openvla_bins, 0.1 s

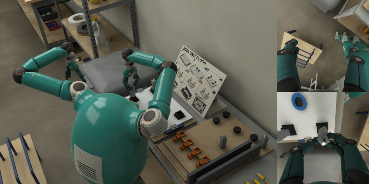R -41 -38 1849, 8 77 64, -87 36 -32, 17, tips 0 -17 145, 12 19 147, -12 13 145. L -392 -77 1846, 9 77 64, 83 29 -47, 126, tips 0 75 145, 12 -74 147, -12 -74 147. Base. Camera 2158, -9 -76 -64

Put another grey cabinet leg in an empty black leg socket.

128 128 128 129 134 133 2 128 128 128 128 128 128 128 128 128 128 128 128 128 128 128 255 128 128 128 128 128 128 128 128 128 128 128 128
